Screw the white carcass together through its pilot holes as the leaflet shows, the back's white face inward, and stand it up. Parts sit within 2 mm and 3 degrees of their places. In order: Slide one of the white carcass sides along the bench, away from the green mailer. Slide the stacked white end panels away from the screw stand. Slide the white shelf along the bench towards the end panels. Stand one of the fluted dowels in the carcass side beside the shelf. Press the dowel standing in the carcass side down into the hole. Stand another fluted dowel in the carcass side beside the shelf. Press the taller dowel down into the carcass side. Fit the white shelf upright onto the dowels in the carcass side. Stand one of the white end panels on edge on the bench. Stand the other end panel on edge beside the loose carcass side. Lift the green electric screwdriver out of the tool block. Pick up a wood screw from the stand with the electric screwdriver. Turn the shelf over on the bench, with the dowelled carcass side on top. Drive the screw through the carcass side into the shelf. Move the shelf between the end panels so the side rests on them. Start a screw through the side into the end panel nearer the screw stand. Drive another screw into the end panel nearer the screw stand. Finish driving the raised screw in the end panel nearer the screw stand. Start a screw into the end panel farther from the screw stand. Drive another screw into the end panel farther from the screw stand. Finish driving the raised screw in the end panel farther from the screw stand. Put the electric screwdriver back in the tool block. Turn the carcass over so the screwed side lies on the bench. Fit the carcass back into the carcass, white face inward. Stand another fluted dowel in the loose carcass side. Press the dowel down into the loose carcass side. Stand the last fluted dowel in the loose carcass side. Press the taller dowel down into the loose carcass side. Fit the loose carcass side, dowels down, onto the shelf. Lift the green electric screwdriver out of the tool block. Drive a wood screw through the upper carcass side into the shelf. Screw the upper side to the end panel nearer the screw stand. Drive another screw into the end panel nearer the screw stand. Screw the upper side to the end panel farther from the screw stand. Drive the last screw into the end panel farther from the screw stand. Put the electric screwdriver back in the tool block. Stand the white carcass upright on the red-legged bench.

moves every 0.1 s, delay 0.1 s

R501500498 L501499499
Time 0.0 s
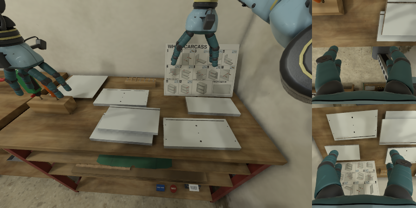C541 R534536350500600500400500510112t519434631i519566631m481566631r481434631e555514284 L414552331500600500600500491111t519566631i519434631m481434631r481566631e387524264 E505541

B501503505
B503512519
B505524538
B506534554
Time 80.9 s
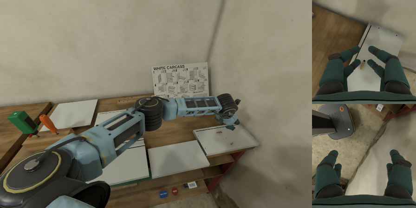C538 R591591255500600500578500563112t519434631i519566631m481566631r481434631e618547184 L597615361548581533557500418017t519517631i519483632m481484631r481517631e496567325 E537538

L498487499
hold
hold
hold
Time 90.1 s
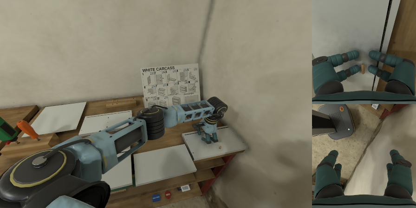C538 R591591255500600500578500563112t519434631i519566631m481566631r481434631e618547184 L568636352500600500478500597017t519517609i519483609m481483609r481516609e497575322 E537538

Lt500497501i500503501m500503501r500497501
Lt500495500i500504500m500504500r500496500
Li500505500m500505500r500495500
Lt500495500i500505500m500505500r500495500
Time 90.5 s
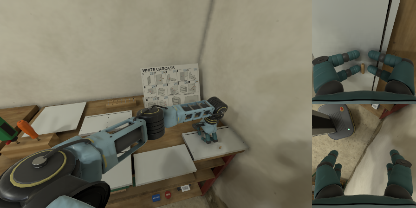C538 R591591255500600500578500563112t519434631i519566631m481566631r481434631e618547184 L568636352500600500478500598012t519514609i519485609m481485609r481515609e498575322 E537538

Lt500496501i500504501m500504501r500496501
Lt500496501i500504501m500504501r500496501
Lt500496501i500504501m500504501r500496501
Lt500496500i500505500m500499500r500501500
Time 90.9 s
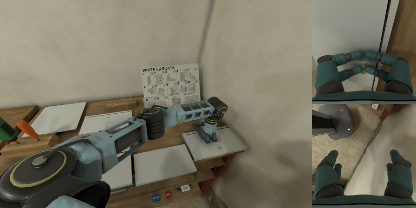C538 R591591255500600500578500563112t519434631i519566631m481566631r481434631e618547184 L568636352500600500478500598001t519508609i519491609m481490609r481510609e498575322 E537538

Lt500500499i500500499m500501500r500499500
Lt500499499i500502498m500503498r500497498
Lt500499498i500502497m500504497r500496497
Lm500504498r500496498
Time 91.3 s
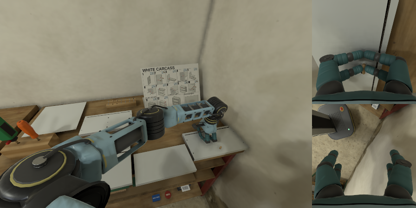C538 R591591255500600500578500563112t519434631i519566631m481566631r481434631e618547184 L568636352500600500478500598000t519507609i519493609m481491609r481509609e497575322 E537538

hold
Li500502499
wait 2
L498497499
L498493499
L498489499
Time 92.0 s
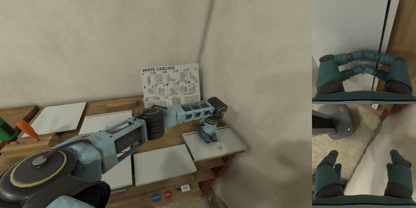C538 R591591255500600500578500563112t519434631i519566631m481566631r481434631e618547184 L568636352500600500478500598000t519506608i519493608m481491608r481508608e497575322 E537538

L498487500t500500501i500501500m500501500r500499500
L498485499m500501500r500499500
L498482499t500499500
L498478499i500502499
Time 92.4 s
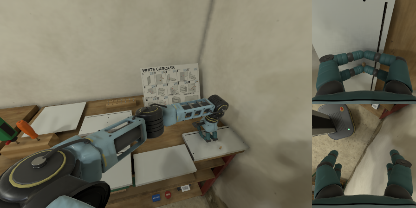C538 R591591255500600500578500563112t519434631i519566631m481566631r481434631e618547184 L568633352500600500478500598000t519507609i519493608m481493608r481507608e497573323 E537538

L498474500
L498471500m500502499r500498499
L499470500
L499474499
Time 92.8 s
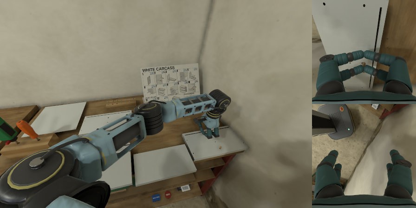C538 R591591255500600500578500563112t519434631i519566631m481566631r481434631e618547184 L568626352500600500478500597000t519506609i519493608m481493608r481507608e496571324 E537538

L499479499
L498486499
hold
hold
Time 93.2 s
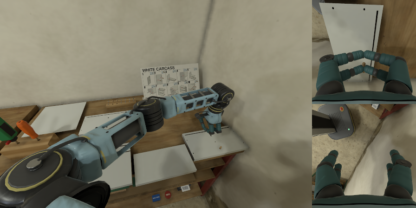C538 R591591255500600500578500563112t519434631i519566631m481566631r481434631e618547184 L568619352500600500478500598000t519506609i519493608m481493608r481507608e496568325 E537538

hold
hold
L499499500501504498500
L499499501501510495500
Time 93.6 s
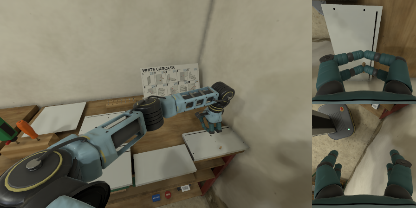C538 R591591255500600500578500563112t519434631i519566631m481566631r481434631e618547184 L568618352500600500478500598000t519506609i519493608m481493608r481507608e496567325 E537538

L499499501502517492500
L499499502503524489500e480512510
L500499502505531486500
L500499503508536484500
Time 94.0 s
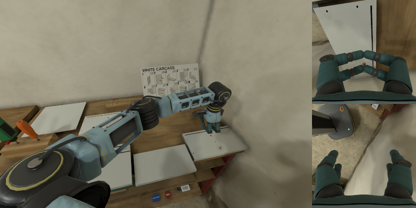C538 R591591255500600500578500563112t519434631i519566631m481566631r481434631e618547184 L568618352508600502496499600000t519506609i519493608m481493608r481507608e492569327 E537538

L499498504510539483500
L499498504512540482500
L498498504514540481500
L498499504516540481500
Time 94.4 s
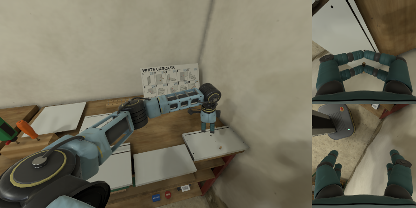C538 R591591255500600500578500563112t519434631i519566631m481566631r481434631e618547184 L569617354527596505535485592000t519506609i519493608m481493608r481507608e482573331 E537538

L498499504519539480500
L498500504521538480500
L499499504524537480500
L499500504526535481500
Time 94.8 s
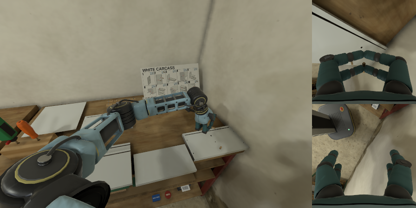C538 R591591255500600500578500563112t519434631i519566631m481566631r481434631e618547184 L569617355549587507563459565000t519506609i519493608m481493608r481507608e470577334 E537538

L499500503528533481500
L499501503529531480500
L499501502531530480500
L500501502533528480500
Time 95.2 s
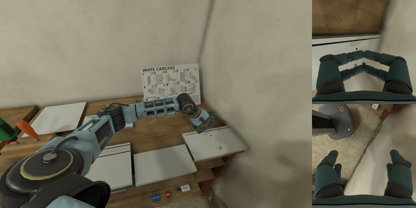C538 R591591255500600500578500563112t519434631i519566631m481566631r481434631e618547184 L570617357569572509568431524000t519506609i519493608m481493608r481507608e459581334 E537538

L500502502535525480500
L501502501537523480500
L502503500539520480500
L504503499539518480500
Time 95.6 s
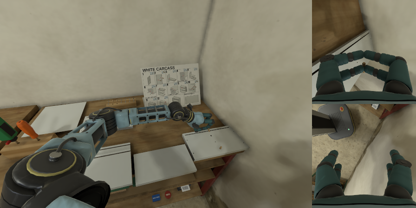C538 R591591255500600500578500563112t519434631i519566631m481566631r481434631e618547184 L571617358585552511553418478000t519506609i519493608m481493608r481507608e451585332 E537538

L504503499537514482500
L504502498534511484500
L505502498532508487500e502523488
L507502498535508489500
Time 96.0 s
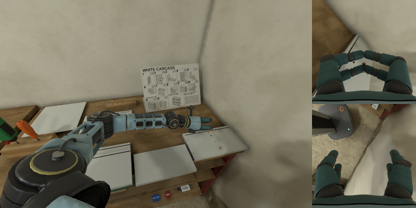C538 R591591255500600500578500563112t519434631i519566631m481566631r481434631e618547184 L573618357595530512531426440000t519506609i519493608m481493608r481507608e448587330 E537538

L508503497539507492500
L509504497541506495500
L509504496541505497500
L510504495538504499500
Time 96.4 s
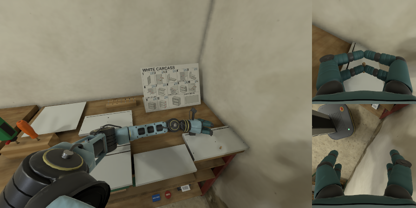C538 R591591255500600500578500563112t519434631i519566631m481566631r481434631e618547184 L576618357598517514520453414000t519506609i519493608m481493608r481507608e450599323 E537538

L510503494534503500500
L509503494528502501500
L508502495523501501500
L506501496517501501500
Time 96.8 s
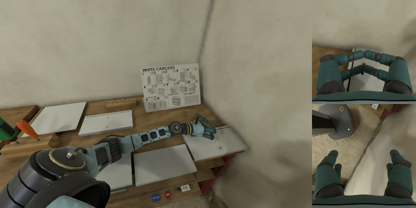C538 R591591255500600500578500563112t519434631i519566631m481566631r481434631e618547184 L579620355598511515517486402000t519506609i519493608m481493608r481507608e455607316 E537538

L504501497512501501500
L502500498507500500500
L501499498504500500500
L500499499
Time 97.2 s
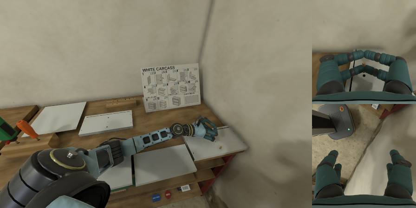C538 R591591255500600500578500563112t519434631i519566631m481566631r481434631e618547184 L581620354598510516516499401000t519506609i519493608m481493608r481507608e457609313 E537538

hold
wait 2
L498502499
L498506499
L498509499
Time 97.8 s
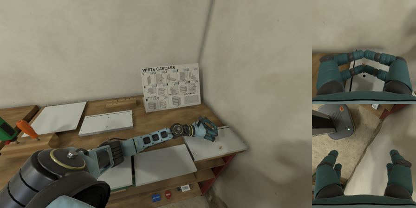C538 R591591255500600500578500563112t519434631i519566631m481566631r481434631e618547184 L581620354598510516516500401000t519506609i519493608m481493608r481507608e457609313 E537538

L498509498
L498507498
hold
L499501499
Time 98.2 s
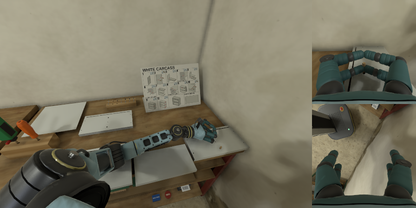C538 R591591255500600500578500563112t519434631i519566631m481566631r481434631e618547184 L580623354598510516516500401000t519506609i519493608m481493608r481507608e458611311 E537538

hold
hold
L500501499
L500503499
L500505499
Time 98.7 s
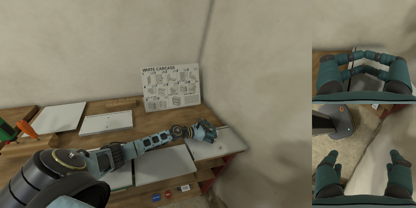C538 R591591255500600500578500563112t519434631i519566631m481566631r481434631e618547184 L581624354598510516516500401000t519506609i519493608m481493608r481507608e458612310 E537538

L499505499
hold
hold
L499500500
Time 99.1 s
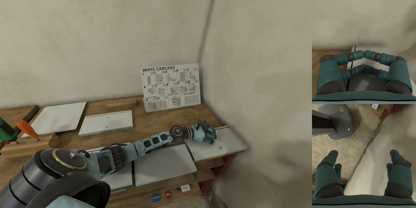C538 R591591255500600500578500563112t519434631i519566631m481566631r481434631e618547184 L581625354598510516516500401000t519506609i519493608m481493608r481507608e459612309 E537538

hold
hold
hold
Lt500500499i500500499m500500499r500500499
Lt500506500i500495500m500495500r500505500
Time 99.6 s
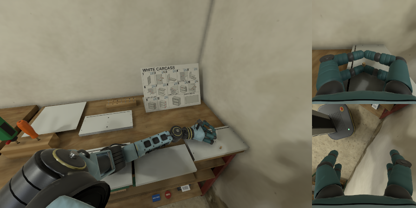C538 R591591255500600500578500563112t519434631i519566631m481566631r481434631e618547184 L581625354598510516516500401000t519506609i519493608m481493608r481507608e459613309 E537538

Lt500512501i500489501m500489501r500511501
Lt500513501i500488501m500488501r500512501
hold
L499499499t500504500
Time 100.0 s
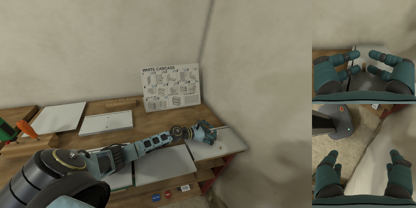C538 R591591255500600500578500563112t519434631i519566631m481566631r481434631e618547184 L581625354598510516516500401018t519518609i519483609m481483609r481517609e459613309 E537538

hold
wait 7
L498497499
L497493499
L495488499
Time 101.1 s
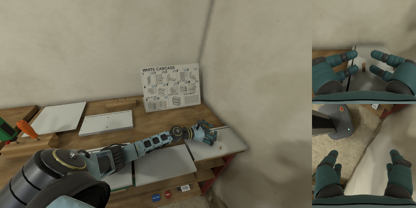C538 R591591255500600500578500563112t519434631i519566631m481566631r481434631e618547184 L581625354598510516516500401023t519520609i519480609m481480609r481520609e459613309 E537538

L494484499
L493480498
L492477498
L492473498
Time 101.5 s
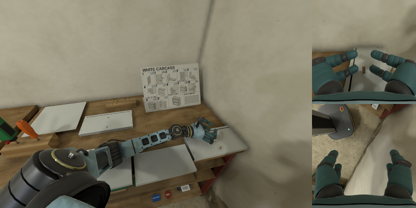C538 R591591255500600500578500563112t519434631i519566631m481566631r481434631e618547184 L579620354598510516516500401024t519520609i519480609m481480609r481520609e456610312 E537538

L492470498
L493469498e487481517
L493470498e491490508
L494474498
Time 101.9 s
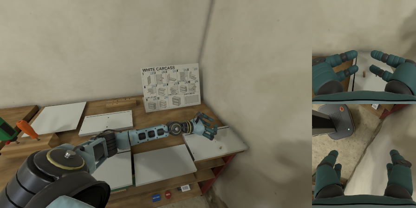C538 R591591255500600500578500563112t519434631i519566631m481566631r481434631e618547184 L577612353598510516516501401024t519520609i519480609m481480609r481520609e451603319 E537538

L495480498
L497486498
hold
hold
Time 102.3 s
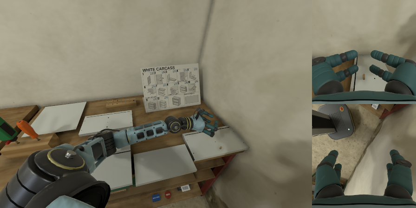C538 R591591255500600500578500563112t519434631i519566631m481566631r481434631e618547184 L576606353598510516516500401024t519520609i519480609m481480609r481520609e449603319 E537538

hold
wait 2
L499499499t500505507i500495507m500495507r500506507
Lt500518517i500480518m500481518r500520518
Lt500533521i500464522m500464522r500536522
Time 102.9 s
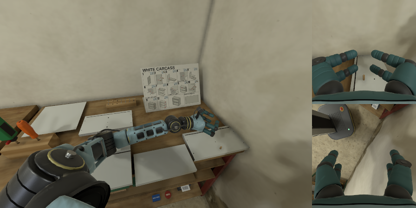C538 R591591255500600500578500563112t519434631i519566631m481566631r481434631e618547184 L576606353598510516516500401029t519523613i519478613m481478612r481522612e449603319 E537538

Lt500538514i500463516m500463516r500536516
Lt500526506i500470506m500470506r500530506
Lt500515500m500483500
hold
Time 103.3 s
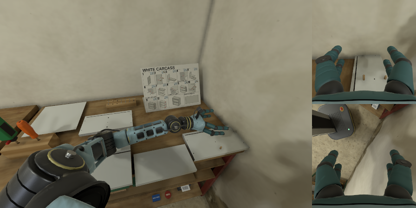C538 R591591255500600500578500563112t519434631i519566631m481566631r481434631e618547184 L576606353598510516516500401107t519562632i519439632m481439632r481561632e449603319 E537538

hold
L499499499500500501500t500495500i500506500m500507500r500494500
L500500499499500502500t500488500i500512500m500513500r500488500
L500501498499500503500t500488500r500488500
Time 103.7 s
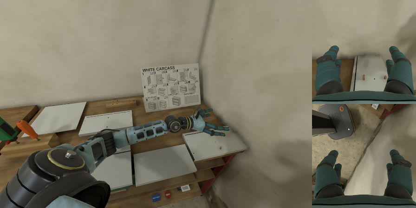C538 R591591255500600500578500563112t519434631i519566631m481566631r481434631e618547184 L576606353598510516516500401109t519563631i519437632m481437631r481563631e449603319 E537538

L501502498499500505500t500489500i500510500m500511500r500489500
L501502498499500507500t500489500i500511500m500512500r500489500
L501502498499500508500t500488500i500511500m500512500r500489500
L501503498499500509500t500489500i500511500m500512500r500489500
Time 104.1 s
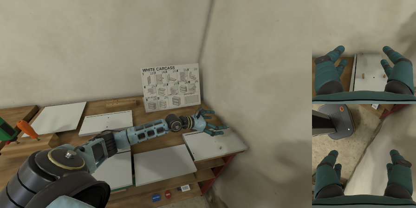C538 R591591255500600500578500563112t519434631i519566631m481566631r481434631e618547184 L576606353597516516516500401081t519548631i519450632m481452631r481549631e450604319 E537538

L502503498499501509500t500489500i500510500m500512500r500489500
L502503498499501509500t500488500i500511500m500512500r500489500
L502503499499501509500t500488500i500511500m500512500r500489500
L501504498499500510500t500488500i500511500m500512500r500488500
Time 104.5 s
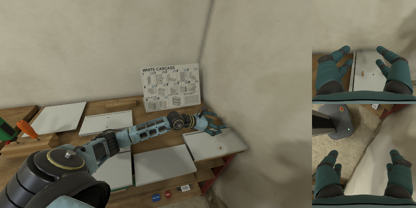C538 R591591255500600500578500563112t519434631i519566631m481566631r481434631e618547184 L577608352596525515515500401055t519534631i519462632m481465631r481537631e452604319 E537538

L501504498498500510500t500488500i500512500m500512500r500488500
L501503498498500510500t500489500i500513500m500512500r500487500
L502503498498500509500t500494500i500513500m500506500r500488500
L502503498499500509500t500496500i500507500m500506500r500494500
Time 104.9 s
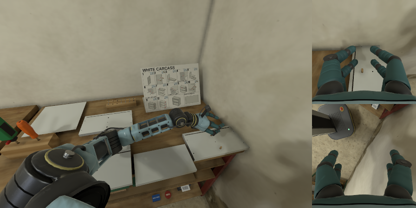C538 R591591255500600500578500563112t519434631i519566631m481566631r481434631e618547184 L578609352592536514515500401027t519520631i519476632m481479631r481523632e454602320 E537538

L502503498499500509500t500498499i500503499m500503499r500498499
L501503498499501510500t500494498i500507497m500509497r500493497
L501503498499501510500t500499500i500502500m500501500r500498500
L501503498499501510500i500501500
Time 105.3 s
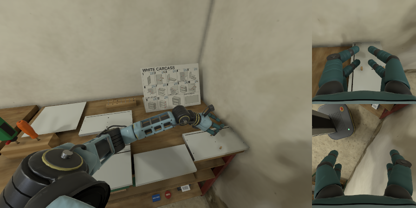C538 R591591255500600500578500563112t519434631i519566631m481566631r481434631e618547184 L578611352588545513514500401015t519515630i519483630m481485630r481517630e457601322 E537538

L502503498499500509500
L502503498498500509500
L502503498498500509500t500501500
L502503498499501509500
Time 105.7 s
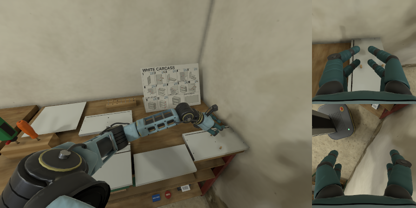C538 R591591255500600500578500563112t519434631i519566631m481566631r481434631e618547184 L579612351584554512514500401017t519516631i519483631m481483631r481517631e460599323 E537538

L502503498499501510500
L502503498499501510500
L502503498498500510500
L501503499498500509500
